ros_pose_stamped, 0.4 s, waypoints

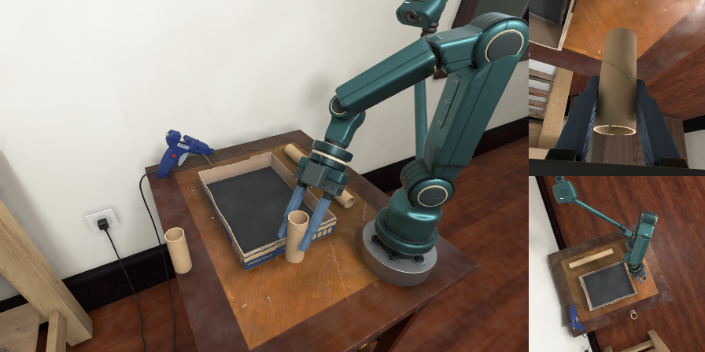R 203 125 729, 22 55 -80, -93 37 0, 33. Camera 156 452 1108, 24 -76 -60, -95 -30 1
pose: {position: {x: 0.2029, y: 0.1252, z: 0.7295}, orientation: {x: -0.533, y: 0.786, z: 0.178, w: 0.259}}
gripper: {position: 0.0333}

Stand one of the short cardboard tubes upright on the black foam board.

pose: {position: {x: 0.2588, y: 0.0376, z: 0.7321}, orientation: {x: -0.302, y: 0.898, z: 0.098, w: 0.303}}
gripper: {position: 0.0310}
